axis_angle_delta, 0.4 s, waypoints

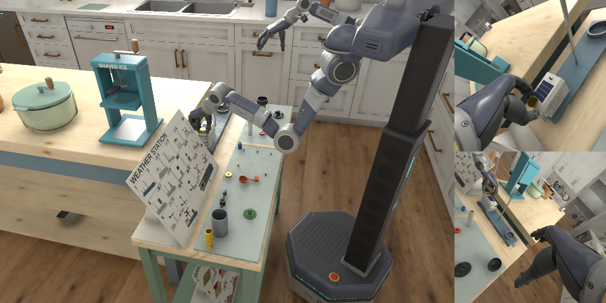R 584 -116 1118, 10 14 -99, 57 80 17, 96, tips 15 -12 123, 21 106 124, 4 106 125, -13 107 122, -28 104 102. L 552 383 917, -1 0 -100, -100 -8 1, 32, tips 16 -24 124, 23 -71 125, 6 -71 125, -10 -41 61, -22 -40 55. Base. Camera -356 1167 1705, 56 -57 -61, -73 -69 -2

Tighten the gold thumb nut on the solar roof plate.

right position: 0.0 0.0 0.0
left position: 0.1 -0.2 -0.1; rotation: 0.01 0.00 1.00 50.1; gripper: 3.1; thumb: 0.0 0.0 0.0; index: 0.0 0.0 0.0; middle: 0.0 0.0 0.0; ring: 0.0 0.1 0.5; little: 0.0 0.0 0.5
base: 0.0 0.0 0.0
